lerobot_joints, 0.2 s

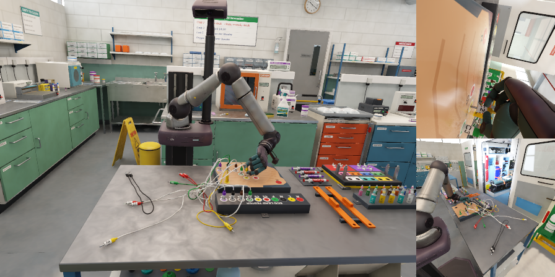R joints -51 56 16 89 101 -87 -104, 445 289 66, 18 -85 -49, 98 19 4, 0, tips 13 35 106, 19 55 108, 6 45 63, -10 43 56, -22 42 51. Torso joints 699. Base. Camera 1384 43 506, -95 9 -30, 7 100 5
{"j1.pos": -50.7, "j2.pos": 55.8, "j3.pos": 15.7, "j4.pos": 88.8, "j5.pos": 100.5, "j6.pos": -87.3, "j7.pos": -103.6, "grip.pos": 0, "thumb_x.pos": 13.3, "thumb_y.pos": 35.2, "thumb_z.pos": 105.8, "index_x.pos": 19.0, "index_y.pos": 55.0, "index_z.pos": 107.8, "middle_x.pos": 6.4, "middle_y.pos": 44.6, "middle_z.pos": 62.8, "ring_x.pos": -10.1, "ring_y.pos": 42.8, "ring_z.pos": 55.7, "little_x.pos": -21.8, "little_y.pos": 41.5, "little_z.pos": 50.9, "t1.pos": 699.1, "forward.pos": 0.0, "left.pos": 0.0, "turn_left.pos": 0.0}

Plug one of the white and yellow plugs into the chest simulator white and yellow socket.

{"j1.pos": -50.1, "j2.pos": 54.2, "j3.pos": 15.9, "j4.pos": 89.2, "j5.pos": 101.8, "j6.pos": -87.3, "j7.pos": -99.4, "grip.pos": 0, "thumb_x.pos": 16.3, "thumb_y.pos": 43.2, "thumb_z.pos": 102.8, "index_x.pos": 21.0, "index_y.pos": 46.0, "index_z.pos": 102.8, "middle_x.pos": 6.4, "middle_y.pos": 45.6, "middle_z.pos": 61.8, "ring_x.pos": -10.5, "ring_y.pos": 42.3, "ring_z.pos": 56.3, "little_x.pos": -21.1, "little_y.pos": 40.8, "little_z.pos": 51.6, "t1.pos": 699.2, "forward.pos": 0.0, "left.pos": -0.1, "turn_left.pos": 0.0}
